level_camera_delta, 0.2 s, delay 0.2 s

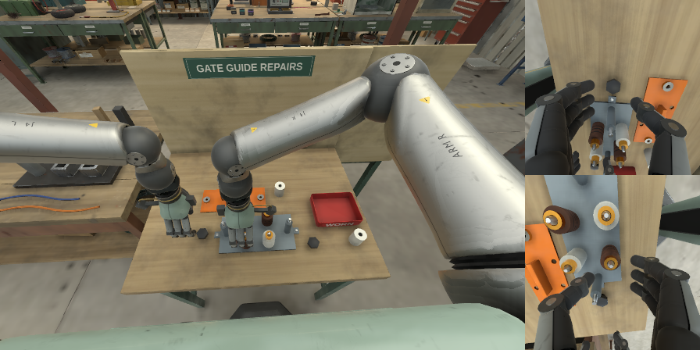R -60 559 243, 0 100 -6, 5 -6 -100, 54, tips 0 -36 145, 23 35 147, 0 35 147, -23 34 146. L -235 553 270, -1 100 -1, -5 1 100, 53, tips 0 36 145, 23 -34 147, 0 -35 147, -23 -35 147. Base. Camera 1524, 0 77 64, 100 0 0

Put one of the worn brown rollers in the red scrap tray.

R503549504500500500501t500501500i500500500m500500500r500500500 L500500500500500500501t500501500i500500500m500500500 B500500500
